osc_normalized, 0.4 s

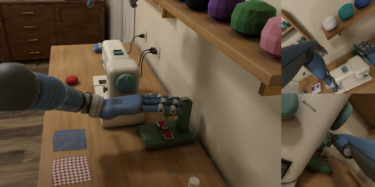R 877 7 70, 59 -13 -80, 77 -18 61, 45, tips 92 166 118, 47 229 154, 8 245 162, -30 231 155. L 784 339 491, 0 0 -100, -100 0 0, 154, tips 26 17 196, 37 -167 198, 7 -168 200, -22 -169 194. Camera 606 -824 739, 23 83 -51, 97 -24 4

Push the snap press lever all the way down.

[-0.014, 0.005, 0.239, 0.005, 0.028, -0.006, 0.41, 0.000, 0.000, 0.000, 0.000, 0.000, 0.000, 0.000, 0.000, 0.000, 0.000, 0.000, 0.000, 0.014, 0.001, -0.008, 0.000, 0.000, 0.000, -1.00, 0.000, 0.000, 0.000, 0.000, 0.000, 0.000, 0.000, 0.000, 0.000, 0.000, 0.000, 0.000]
